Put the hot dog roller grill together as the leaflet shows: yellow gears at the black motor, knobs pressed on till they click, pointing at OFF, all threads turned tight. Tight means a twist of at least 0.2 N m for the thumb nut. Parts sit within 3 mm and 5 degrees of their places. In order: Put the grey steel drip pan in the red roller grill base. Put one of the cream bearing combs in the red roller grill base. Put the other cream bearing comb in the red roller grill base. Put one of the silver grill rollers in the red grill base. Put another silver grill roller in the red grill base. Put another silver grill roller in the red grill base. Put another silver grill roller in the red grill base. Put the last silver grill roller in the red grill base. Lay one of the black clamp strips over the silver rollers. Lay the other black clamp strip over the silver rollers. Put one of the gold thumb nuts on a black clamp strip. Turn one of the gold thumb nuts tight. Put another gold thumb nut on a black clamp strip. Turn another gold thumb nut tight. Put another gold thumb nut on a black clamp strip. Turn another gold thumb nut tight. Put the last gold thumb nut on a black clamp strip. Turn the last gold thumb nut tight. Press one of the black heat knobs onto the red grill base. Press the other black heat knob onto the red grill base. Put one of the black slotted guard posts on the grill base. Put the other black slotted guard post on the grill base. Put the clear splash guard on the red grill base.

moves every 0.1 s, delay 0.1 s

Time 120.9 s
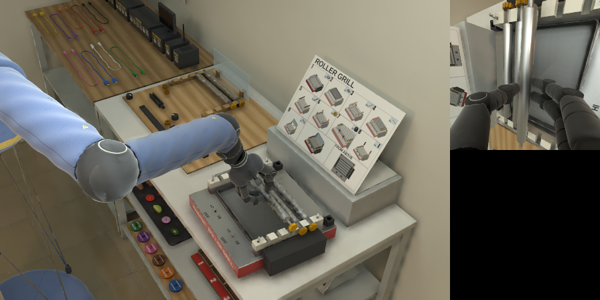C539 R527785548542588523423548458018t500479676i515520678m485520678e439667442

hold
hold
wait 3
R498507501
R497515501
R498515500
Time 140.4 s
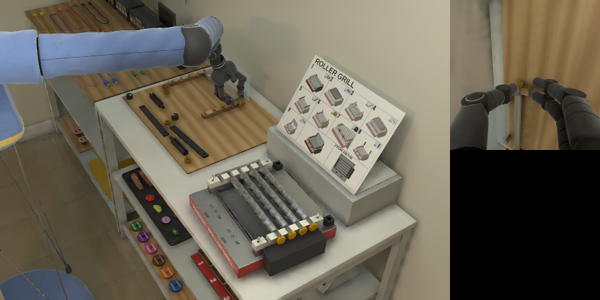C539 R508797708534591522422541452027t500475676i515524678m485524678e468677593

R496509549
R497506536
R498503521
R499500508
hold
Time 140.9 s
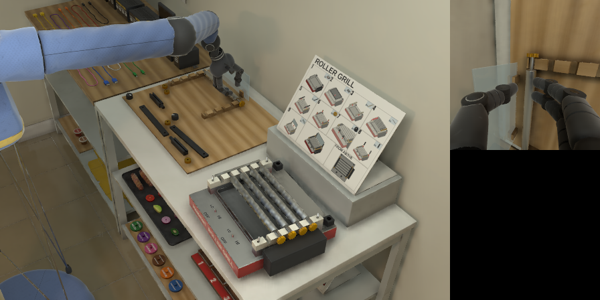C539 R507802729534591521423540451027t500475676i515524678m485524678e459682610

hold
hold
hold
hold
hold
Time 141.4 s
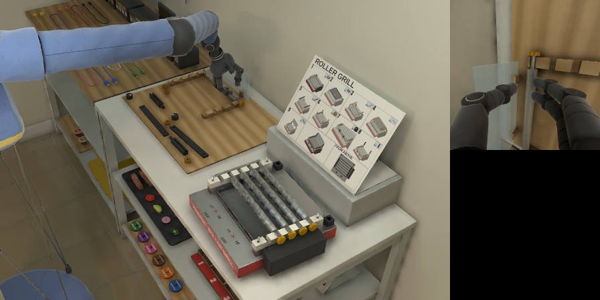C539 R507802729535591522423541451027t500475676i515524678m485524678e459682610

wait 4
R499498500
hold
hold
hold
R496484504
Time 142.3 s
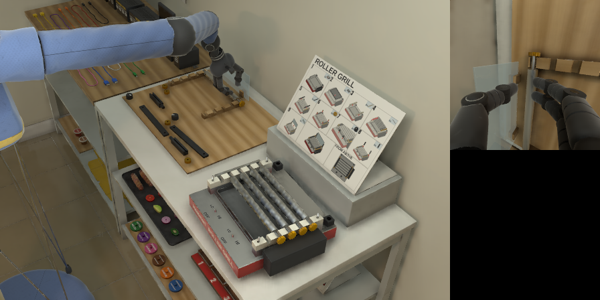C539 R507801729535591522423541451027t500475676i515524678m485524678e459682610

R492470510
R485467520
R479478528
R477492535499500500500
R477507534
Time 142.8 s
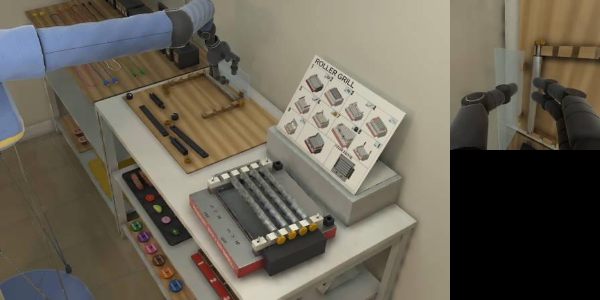C539 R501790738535591522423541451027t500475676i515524678m485524678e454677620

R480523528
R486534519
R492538509
R497534502
R498526499
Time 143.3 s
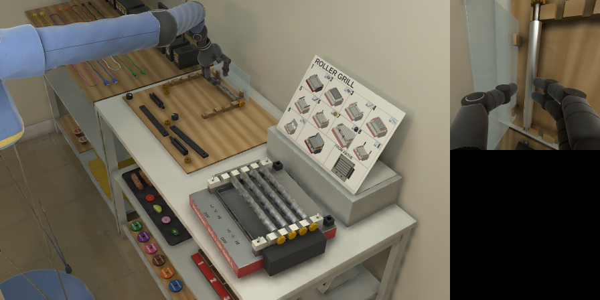C539 R494805750534592521423540451027t500475676i515524678m485524678e442689632

R498519499
R499509499
hold
hold
Rm500502500
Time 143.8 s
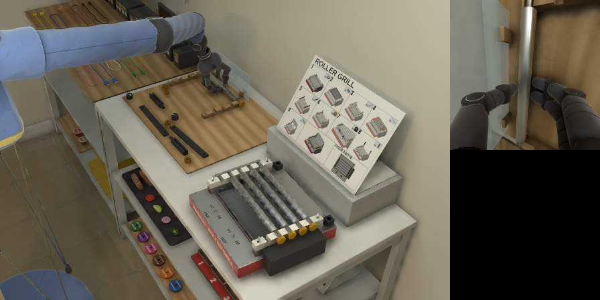C539 R494812750535591521423541451025t500475676i515523678m485523678e441693632

Ri500502500
Ri500502501
Ri500503501m500503501
hold
R498498499e495500506
R498487499i500503501m500503501
R498474500i500503501m500503501
R499459499i500501500m500500501
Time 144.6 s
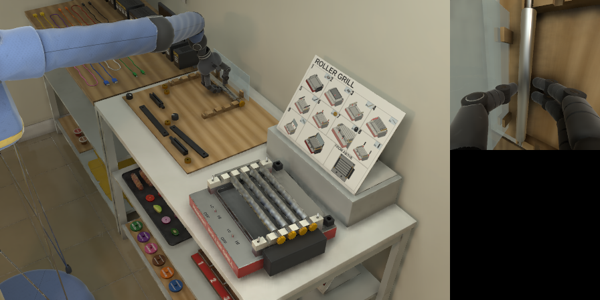C539 R494809750535591522423541451028t500475676i515525678m485525678e443688631

R500452497i500499500m500499500
R505449491500500501500
R510453483499500502500
R515465474498500503500
R519481468498500503500
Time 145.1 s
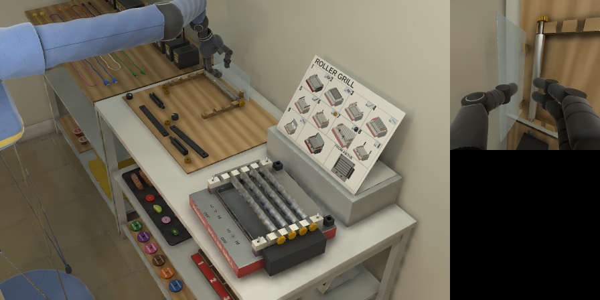C539 R497785744534592522423540451027t500475676i515524678m485525678e453673621

R520501466498500503500
R518516470
R512531478499500502500
R506537487e497521502
R501534494e494521506
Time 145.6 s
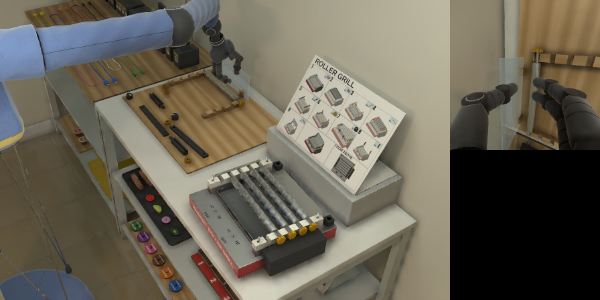C539 R507793729529594519421535450027t500475676i515524678m485525678e458678612

R499522499
R498512498
R499501499
hold
hold
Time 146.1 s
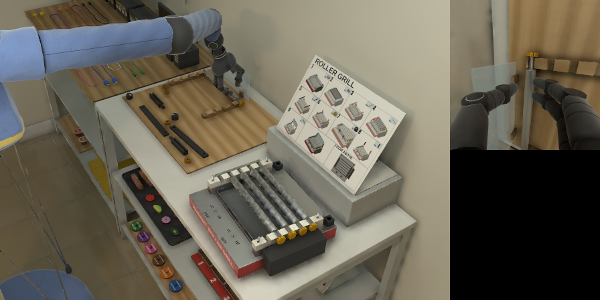C539 R507802728530594519421535450027t500475676i515524678m485525678e458682612

hold
hold
hold
R498498501
hold
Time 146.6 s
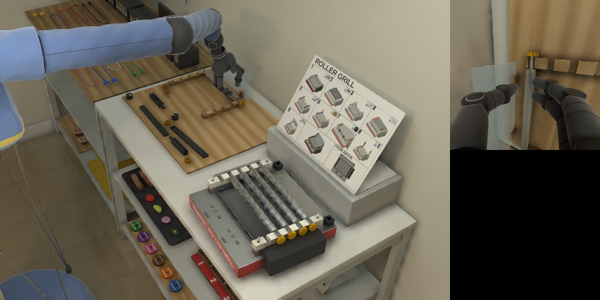C539 R507802728530594519421535450027t500475676i515524678m485525678e458682613

hold
hold
R498499500
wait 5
R499498499
hold
hold
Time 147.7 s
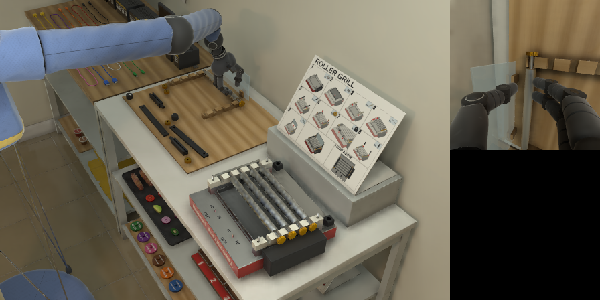C539 R507802728530594519421535450027t500475676i515524678m485525678e458682613

hold
R495482505
R491467511
R484463523
R477473532499500500500
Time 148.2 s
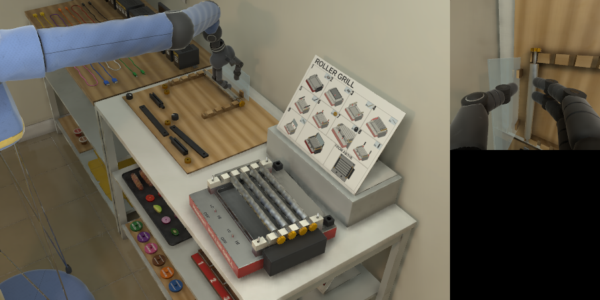C539 R504791733530593520421536450027t500475676i515524678m485525678e457677616

R475489537
R477507534
R483526525
R489537515
R494541506
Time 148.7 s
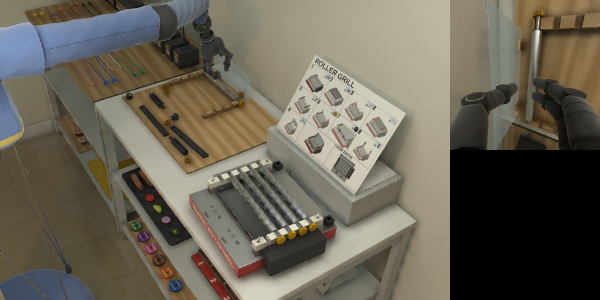C539 R495798749529594518421535450027t500475676i515524678m485525678e443684633

R497536501
R498528499
R498521499
R499510499
R498502499
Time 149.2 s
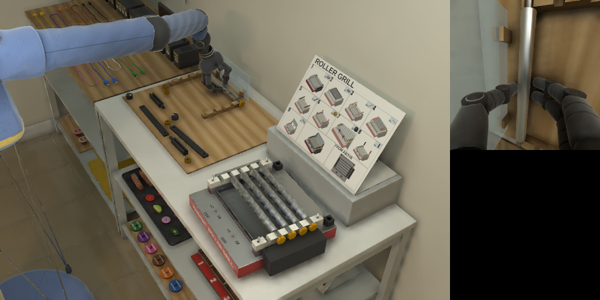C539 R494812750530594519421535450026t500474677i515523678m485523678e438693636

hold
hold
hold
R498488499i500502500
R498475499
R499460499i500501500
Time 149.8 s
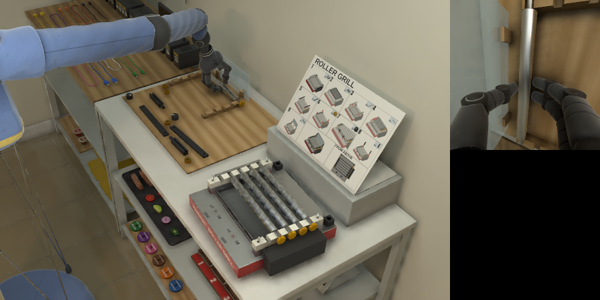C539 R494808750530594519421535450027t500474677i515524678m485524678e440690634

R499452499
R501449495i500499500e509470495
R505452489500500500500e513470489
R510464481500500499500
R515480474501500498500
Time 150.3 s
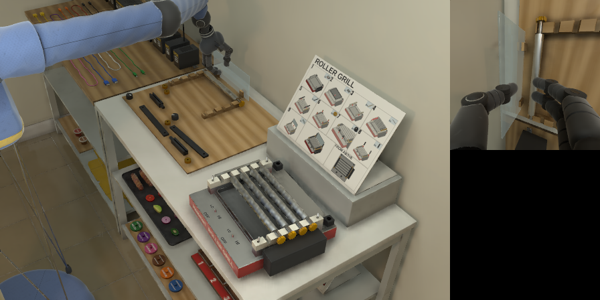C539 R497784745531593520422537450027t500475677i515524678m485524678e450673625

R519499468501500498500
R520514467501500498500
R516529472501500499500
R511536479501500499500
R504534488
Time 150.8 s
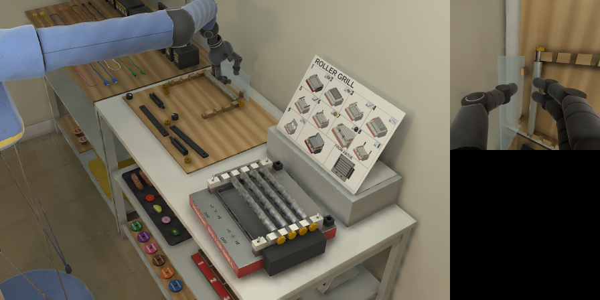C539 R506794730534592521423540451027t500475677i515524678m485524678e459678610

R501525494
R499513498
hold
hold
hold
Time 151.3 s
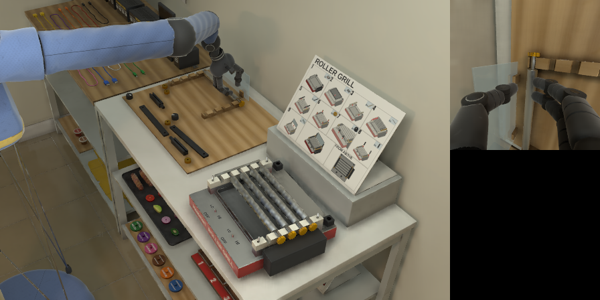C539 R507801728534591522423540451027t500475677i515524678m485524678e459682609

hold
hold
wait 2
R495483504
R492470510
R485468521
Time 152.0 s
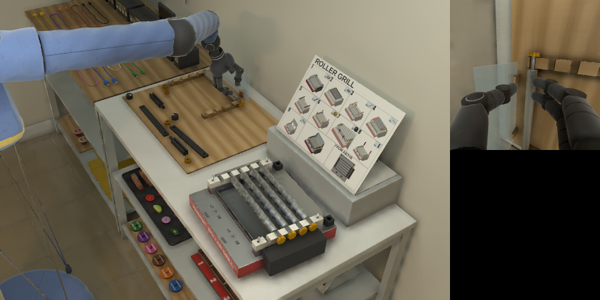C539 R507797729534591522423541451027t500475677i515524678m485524678e460679610

R478478529
R475492535
R476507534e471509542
R480524528500500499500e471518537
R486534519e474528529
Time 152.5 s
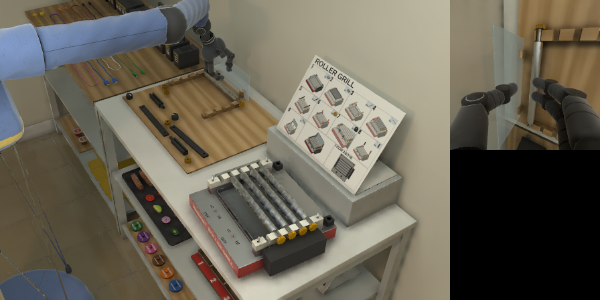C539 R496793746534592522423540451027t500475677i515524678m485524678e448680627

R492538508
R497532502
R498526499
R498519499
R499509499
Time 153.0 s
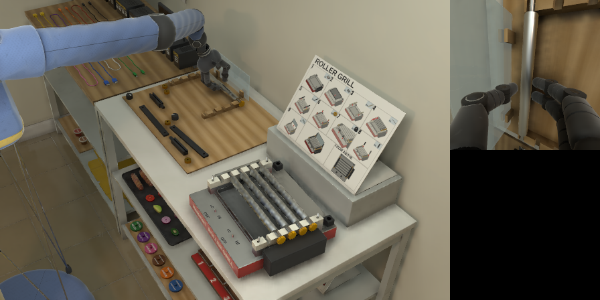C539 R493811749534591522423541451027t500475677i515524678m485524678e441692632

hold
R498501499
hold
Ri500502501
hold
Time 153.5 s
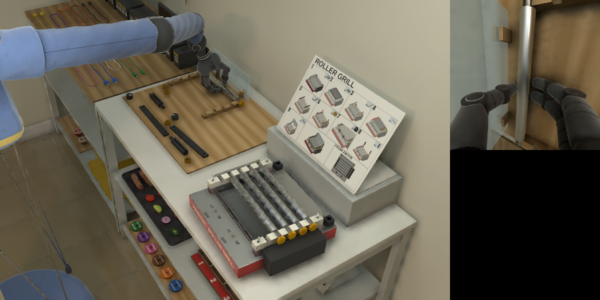C539 R493812749535591522423541451026t500474677i515523678m485523678e441692632

Rm500502501
Ri500503501m500503501
R498499500
R498488500t500502500
R498475499i500503501
R500460499t500501500i500501500m500501500
R500452497t500499500i500499500m500499500
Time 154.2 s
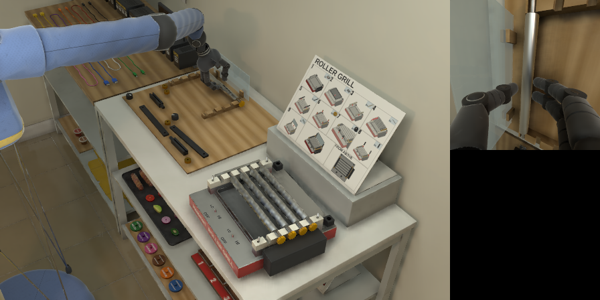C539 R494805749535591522423541451027t500476677i515525679m485525679e443689630

R503449492499500501500
R508452485
R514465478498500502500
R518481471498500503500
R520501468498500503500
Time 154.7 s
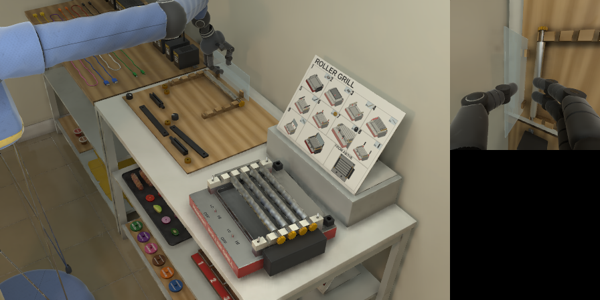C539 R499783740533592521422539451027t500474677i515524678m485524679e455673619

R521516468498500503500e510509482
R515531475e504517492
R509536484
R502532493
R500522498500500500500
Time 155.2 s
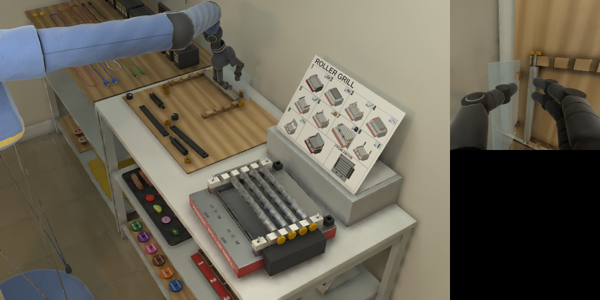C539 R507798729530593519421536450027t500474677i515524678m485524679e458680613

R497511499
hold
hold
R499498500
hold
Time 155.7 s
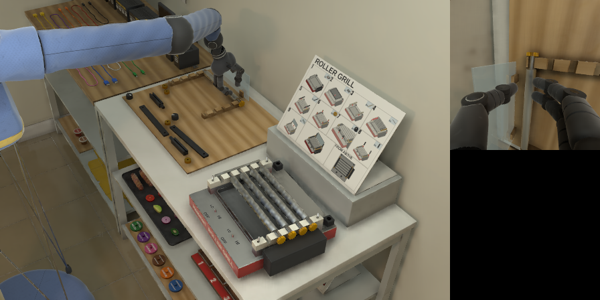C539 R507801728530594519421535450027t500474677i515524678m485524679e458682613

hold
hold
hold
R497479503
R494461507
R487458517
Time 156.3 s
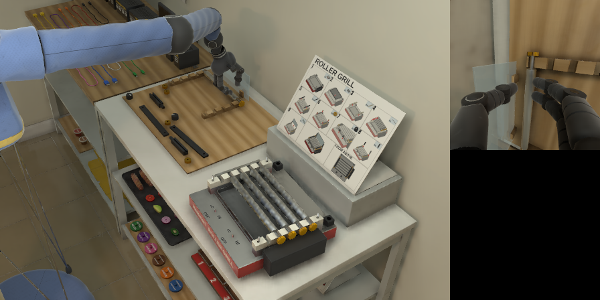C539 R507796730530593519421536450027t500474677i515524678m485524679e458678613

R480471527
R475489537
R474508539
R478527531
R486538520
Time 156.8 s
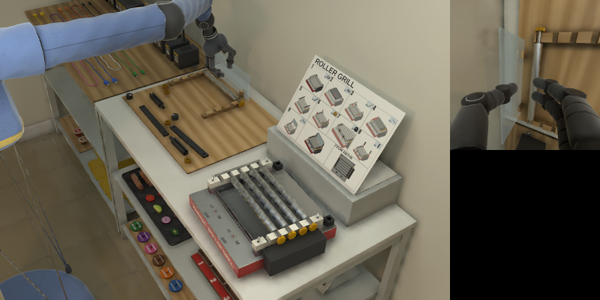C539 R496790746529594519421535449027t500474677i515524678m485524679e446679630

R493542508
R497540501
R499533498
R498524498
R499511499
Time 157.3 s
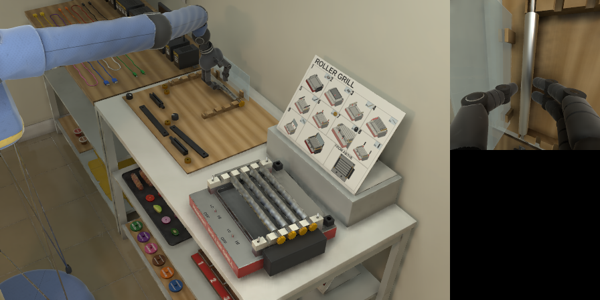C539 R494811750530594519421535450027t500474677i515524678m485524679e438693636

hold
Ri500501500m500501500
hold
hold
R499487499
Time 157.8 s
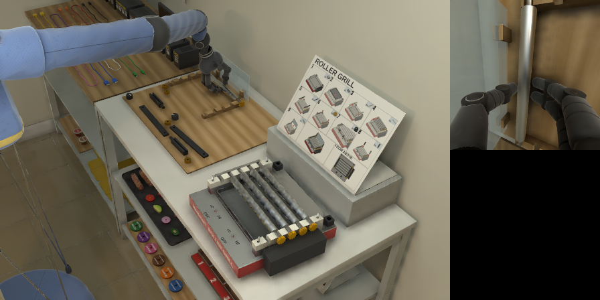C539 R494812750530594519421535450027t500474677i515523678m485523678e438693636

R499473499
R499459499
R499453498e508472497
R503451491
R509454483500500499500
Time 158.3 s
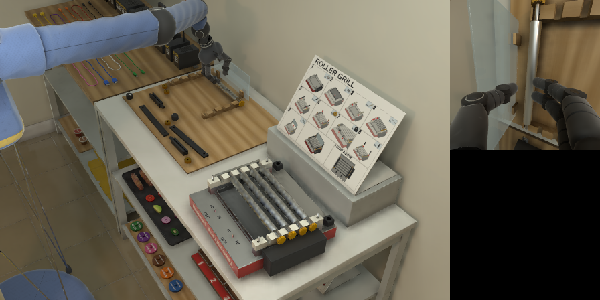C539 R494795749530593519421536450027t500474677i515524678m485524678e446679630

R516464474501500499500
R520478467501500498500
R520497466501500498500
R517513471501500499500
R512530479501500499500
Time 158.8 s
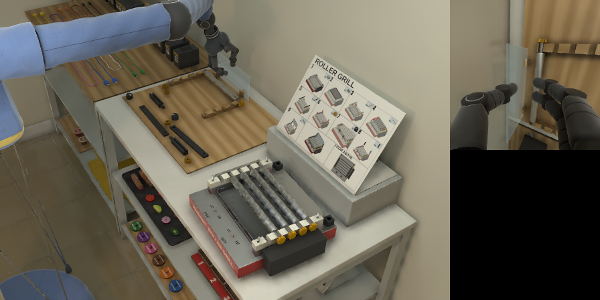C539 R504784734534592521423540451027t500474677i515524678m485524678e459673612

R507539486
R502536493
R500524498
R498511499
hold
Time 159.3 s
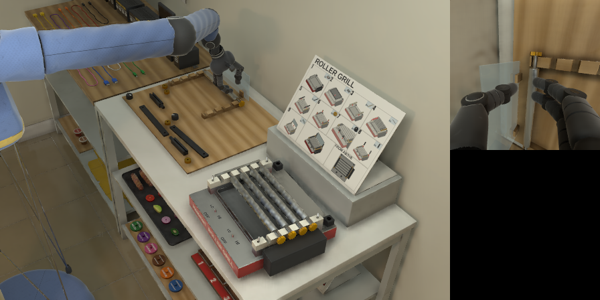C539 R507801729534592522423540451027t500474677i515524678m485524678e459683610

hold
hold
hold
hold
R498499500
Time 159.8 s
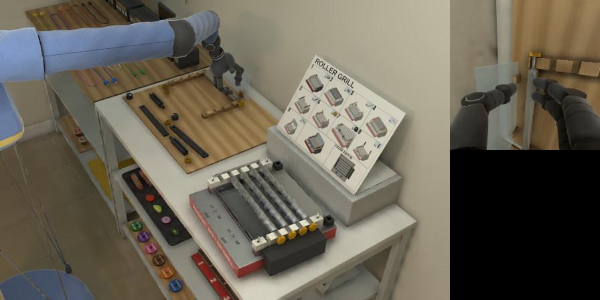C539 R507801728534591522423541451027t500474677i515524678m485524678e459683609

hold
hold
hold
R496479504e498489507
R492460510
R486456521
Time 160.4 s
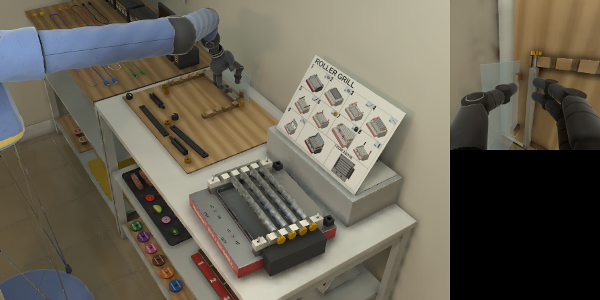C539 R506793731534591523423541451027t500474677i515524678m485524678e460677610

R480468529
R476486535
R476506535
R481528528
R487542519500501499500
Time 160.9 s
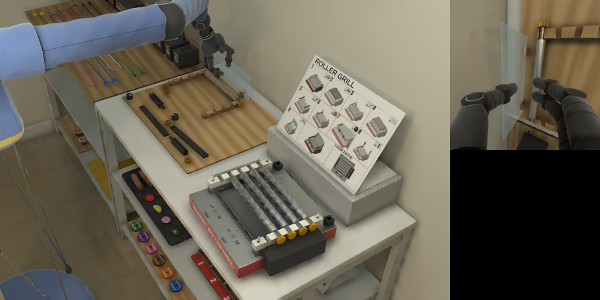C539 R496791747534592522423540451027t500474677i515524678m485524678e449678626

R493546509
R496542502
R498532499
R498522499
R499511499
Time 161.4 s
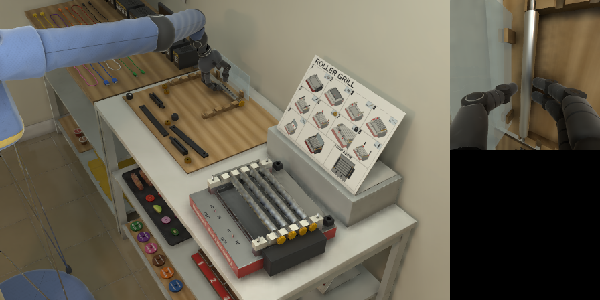C539 R494811750534591522423541451027t500474677i515524678m485524678e441692632

R499503499
hold
hold
hold
R499487499
R499473499
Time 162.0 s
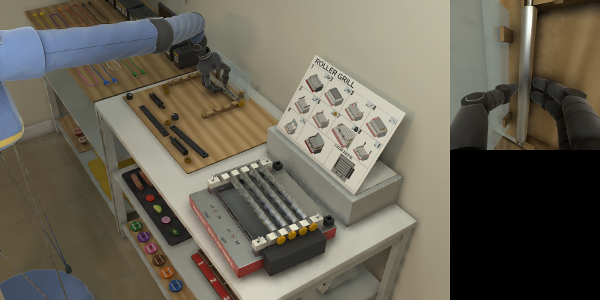C539 R494812750535591522423541451027t500474677i515523678m485524678e442692632

R499459499
R499453498e507473499
R503450493
R508453485
R513465476
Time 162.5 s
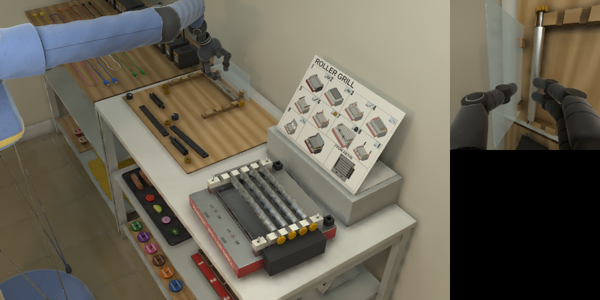C539 R496789747535591522423542452027t500474677i515524678m485524678e451676624

R518481469
R519501466
R518515469
R513530476
R508537484
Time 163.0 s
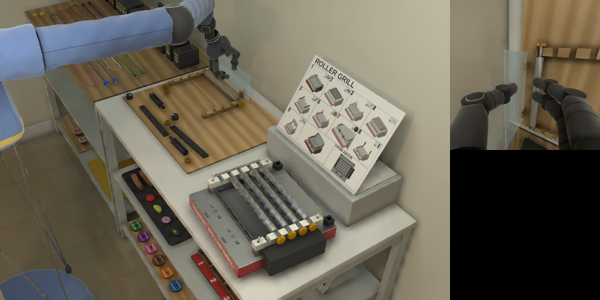C539 R505788731535591522423541452027t500474677i515524678m485524678e460676610

R502534492
R500522498
R498510500
R498501500
hold
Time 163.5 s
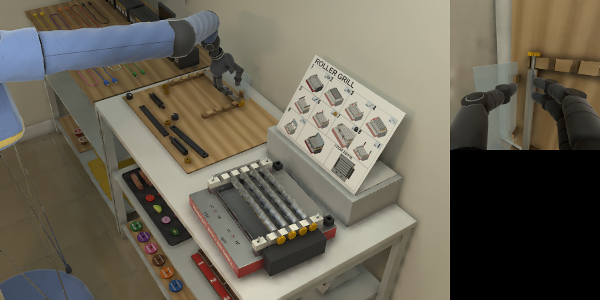C539 R507801728535591522423541451027t500474677i515524678m485524678e459683609

hold
hold
hold
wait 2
R496481503e498490506
R493464508
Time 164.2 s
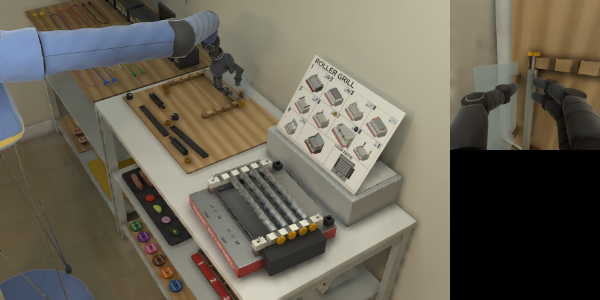C539 R507801728535591522423541451027t500474677i515524678m485524678e460681609

R488461518
R482474525
R478490533
R477508535
R479526530
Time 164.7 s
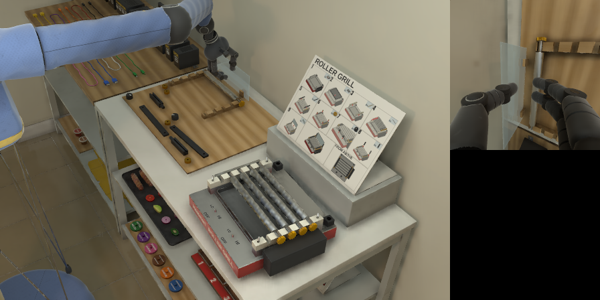C539 R499788741534591522423541451027t500474677i515524678m485524678e452677622

R484538523
R490542512
R495538503
R498528499
R498520499
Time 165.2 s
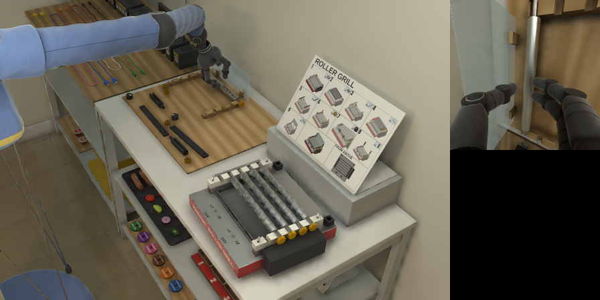C539 R494808749534592521422540451027t500474677i515524678m485524678e442691631

R499509499
hold
hold
hold
hold
R499488500
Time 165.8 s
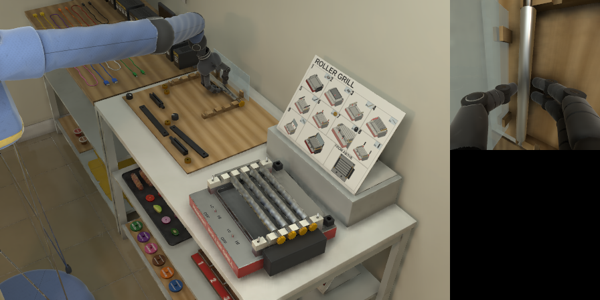C539 R494812750535591522423541451027t500474677i515523678m485523678e441693632

R499473500
R499458499
R499451497e509472497
R504449491499499501500e511469493
R509452483
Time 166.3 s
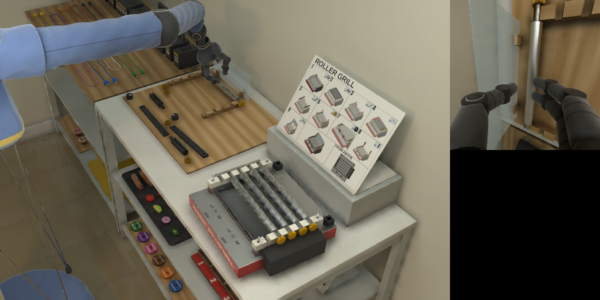C539 R494794749535591522423541451027t500474677i515524678m485524678e449679626

R515465474498500502500
R520481468498500503500
R521501467498500503500
R518516470498500503500
R511531478
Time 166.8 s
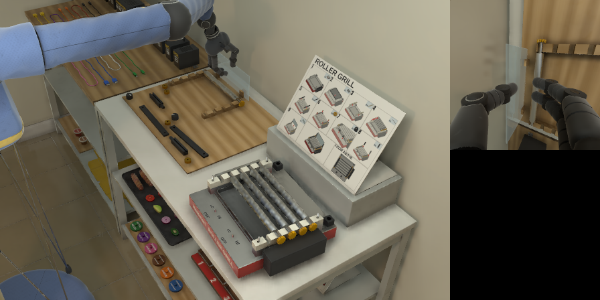C539 R504785733531593520422537450027t500474677i515524678m485524678e458674613

R507537487
R502534494
R500523498
R498511499500500500500
hold
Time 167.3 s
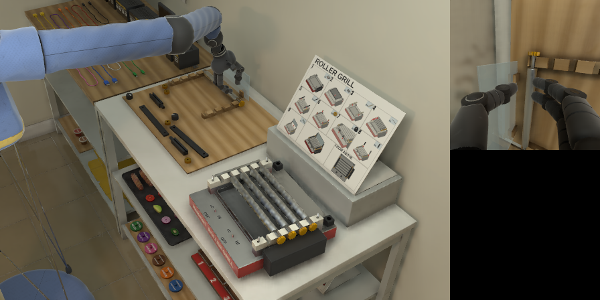C539 R507801728530594519421535450027t500474677i515524678m485524678e458683612

hold
hold
R498491500501500498500
R498487500502500497500
R498495500502500497500
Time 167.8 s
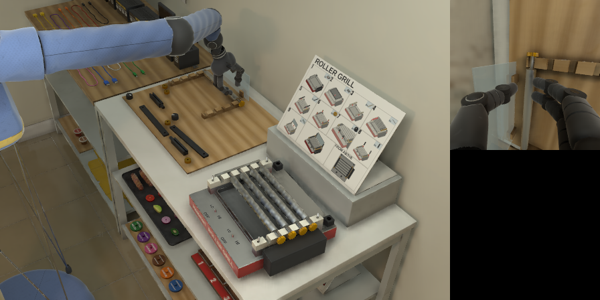C539 R507799728531593520422537450027t500474677i515524678m485524678e459681610

R499506500502500497500
R498507500
R499502500
hold
hold
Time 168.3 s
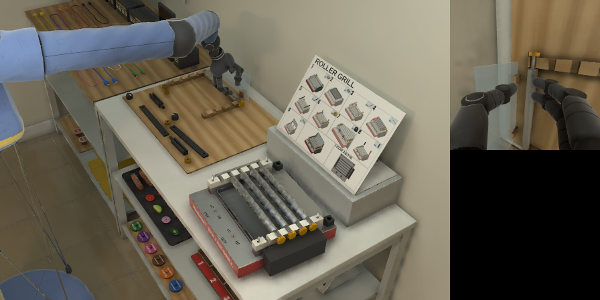C539 R507801728534591522423541451027t500474677i515524678m485524678e459683609

hold
hold
hold
R494485506
R489473514e493486516
R482470526
